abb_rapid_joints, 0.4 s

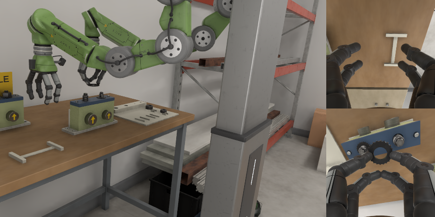R joints -33 32 22 62 109 160 66, 531 98 194, 0 -1 -100, 23 97 -1, 30, tips 18 -21 147, 18 24 147, -18 6 141, -18 -6 141. L joints 21 -6 63 58 115 153 95, 487 353 163, -1 0 -100, -100 -1 1, 70, tips 18 43 146, 18 -43 146, -18 -43 146, -18 43 147. Torso joints 824. Base. Camera -428 957 426, 54 -80 -25, -81 -58 9
T_ROB_R: MoveAbsJ [-33.5,32.5,22.0,62.3,109.1,159.9,65.9], vmax, fine, tool0;
T_ROB_R: g_MoveTo 29.7;
T_ROB_R: Set_thumb [18.2,-21.4,146.5];
T_ROB_R: Set_index [18.4,24.2,147.1];
T_ROB_R: Set_middle [-18.4,6.3,141.3];
T_ROB_R: Set_ring [-18.4,-5.8,141.1];
T_ROB_L: MoveAbsJ [20.7,-6.4,62.8,58.3,115.3,153.2,95.3], vmax, fine, tool0;
T_ROB_L: g_MoveTo 69.7;
T_ROB_L: Set_thumb [18.4,43.0,146.2];
T_ROB_L: Set_index [18.4,-42.8,146.3];
T_ROB_L: Set_middle [-18.4,-42.7,146.3];
T_ROB_L: Set_ring [-18.4,42.9,146.8];
Set_torso [824.2];
Set_base [0.0,0.0,0.0];

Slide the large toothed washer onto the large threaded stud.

T_ROB_R: MoveAbsJ [-37.2,41.6,8.0,62.9,121.0,146.8,82.2], vmax, fine, tool0;
T_ROB_R: g_MoveTo 15.0;
T_ROB_R: Set_thumb [18.2,-3.6,139.6];
T_ROB_R: Set_index [18.4,-1.8,137.0];
T_ROB_R: Set_middle [-18.4,1.1,139.0];
T_ROB_R: Set_ring [-18.4,0.0,138.2];
T_ROB_L: MoveAbsJ [20.6,-6.5,62.9,58.3,115.2,153.3,95.3], vmax, fine, tool0;
T_ROB_L: g_MoveTo 69.9;
T_ROB_L: Set_thumb [18.4,43.1,146.2];
T_ROB_L: Set_middle [-18.4,-43.0,146.3];
T_ROB_L: Set_ring [-18.4,43.7,146.8];
Set_base [0.2,0.0,0.0];
